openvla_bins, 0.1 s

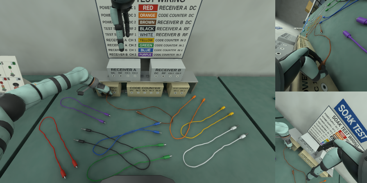R -41 -148 302, 0 68 73, 0 -73 68, 81, tips 13 -10 103, 18 89 104, 3 90 105. L -192 27 680, 3 52 86, -99 -7 7, 1, tips 16 -28 91, 16 -47 92, 6 -38 52. Base. Head 0 39. Camera 553, 0 -68 -73

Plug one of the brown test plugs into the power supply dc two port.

128 128 128 128 128 128 255 128 128 128 128 128 128 128 128 128 128 127 129 128 129 130 0 128 128 128 128 128 128 128 128 128 128 128 128 128 128
